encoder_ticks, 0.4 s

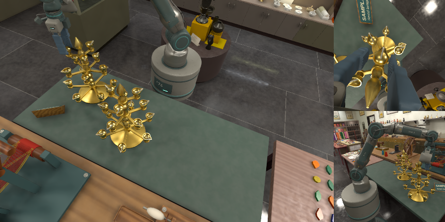R joints 37 27 79 -1 75 -159, 501 -360 313, -2 0 -100, -84 -54 2, 50. Torso joints 158. Base. Camera 921 423 878, -53 -25 -81, -54 84 9
2470,2357,2942,2038,2900,233,50,158,0,0,2048

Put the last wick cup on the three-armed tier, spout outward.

2492,2385,2741,2047,3065,202,60,158,0,0,2048
